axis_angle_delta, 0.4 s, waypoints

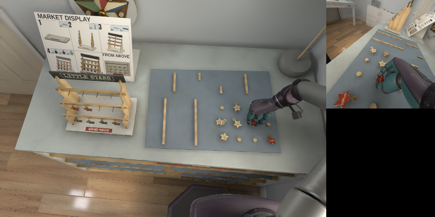R 474 -101 30, -34 3 -94, 5 100 1, 7, tips 15 31 125, 15 64 126, 7 43 68, -10 40 61, -21 40 55. Base. Camera 122 230 988, 38 7 -92, 9 -100 -4

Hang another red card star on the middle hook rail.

position: -0.8 5.6 4.3; rotation: 0.00 -1.00 0.00 7.7; gripper: 0.0; thumb: 0.1 0.6 -0.1; index: 0.1 -0.5 -0.2; middle: 0.0 0.0 -0.2; ring: 0.0 0.1 -0.1; little: 0.0 0.1 -0.1
base: 0.0 0.0 0.0
